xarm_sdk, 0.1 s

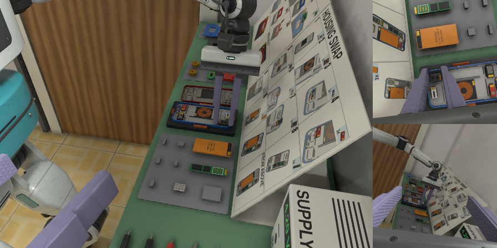R 402 -205 303, 24 97 -7, 93 -21 29, 128. L 539 221 37, 0 -32 -95, -100 0 0, 25. Camera 564 -354 533, -15 73 -67, 98 20 0
right.set_servo_cartesian([402.3, -205.3, 303.0, 103.4, -72.5, 153.1])
right.set_gripper_position(850)
left.set_servo_cartesian([539.4, 220.5, 36.5, -179.8, -18.7, -90.2])
left.set_gripper_position(169)

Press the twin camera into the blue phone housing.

left.set_servo_cartesian([545.7, 219.7, 40.5, -179.8, -18.7, -90.2])
left.set_gripper_position(242)
